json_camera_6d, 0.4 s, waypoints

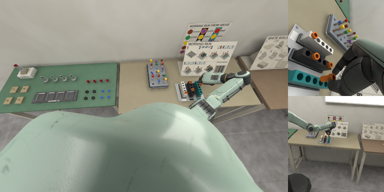R 470 -108 846, 12 3 99, -95 -28 13, 6, tips 19 39 149, 21 75 150, 8 53 82, -13 49 73. Base. Camera 853, 0 -43 -90
{"arm": {"position": [0.470, -0.108, 0.846], "rotation": [-0.277, 0.961, 0.005, -0.953, -0.275, 0.125], "gripper": 0.006, "thumb": [0.019, 0.039, 0.149], "index": [0.021, 0.075, 0.150], "middle": [0.008, 0.053, 0.082], "ring": [-0.013, 0.049, 0.073]}, "base": [0.000, 0.000, 0.000]}

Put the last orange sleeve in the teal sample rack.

{"arm": {"position": [0.476, -0.101, 0.853], "rotation": [-0.281, 0.960, 0.008, -0.950, -0.279, 0.136], "gripper": 0.000, "thumb": [0.020, 0.044, 0.148], "index": [0.022, 0.070, 0.149], "middle": [0.008, 0.053, 0.081], "ring": [-0.013, 0.049, 0.073]}, "base": [0.000, 0.000, 0.000]}
